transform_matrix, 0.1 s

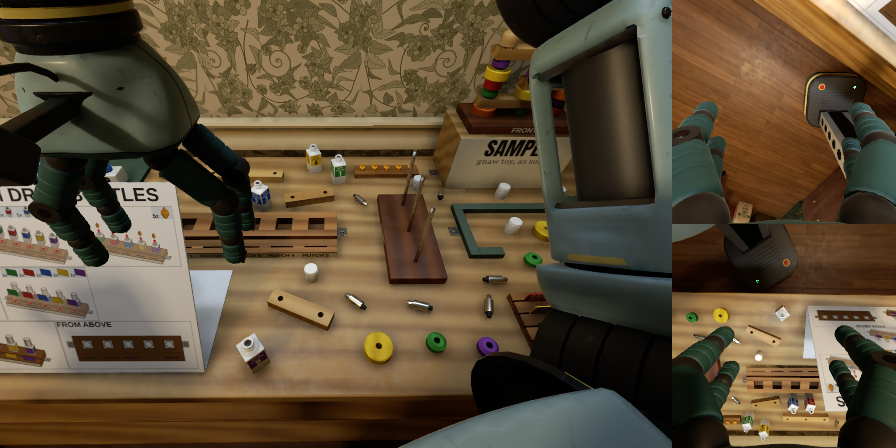R 323 -6 334, -9 6 -99, 48 88 1, 88, tips 19 -52 131, 19 53 131, -19 53 131, -19 -53 131. L 328 404 242, 0 0 -100, 0 -100 0, 112, tips 19 66 131, 19 -66 131, -19 -66 131, -19 66 131. Base. Head -30 48. Camera 120 -37 519, 58 -34 -74, -51 -86 0
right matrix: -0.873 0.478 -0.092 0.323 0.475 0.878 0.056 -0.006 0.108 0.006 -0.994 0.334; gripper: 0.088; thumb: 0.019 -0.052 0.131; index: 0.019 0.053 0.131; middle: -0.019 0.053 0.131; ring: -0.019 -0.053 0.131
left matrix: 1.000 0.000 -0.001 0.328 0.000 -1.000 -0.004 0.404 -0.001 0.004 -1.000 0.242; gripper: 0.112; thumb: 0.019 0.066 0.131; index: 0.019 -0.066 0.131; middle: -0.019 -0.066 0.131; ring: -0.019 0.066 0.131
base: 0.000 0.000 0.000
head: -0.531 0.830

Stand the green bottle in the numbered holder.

right matrix: -0.516 0.849 -0.113 0.381 0.830 0.528 0.178 -0.072 0.211 -0.002 -0.977 0.305; gripper: 0.068; thumb: 0.019 -0.041 0.131; index: 0.019 0.042 0.131; middle: -0.019 0.042 0.131; ring: -0.019 -0.042 0.131
left matrix: 1.000 0.000 -0.001 0.329 0.000 -1.000 -0.001 0.404 -0.001 0.001 -1.000 0.242
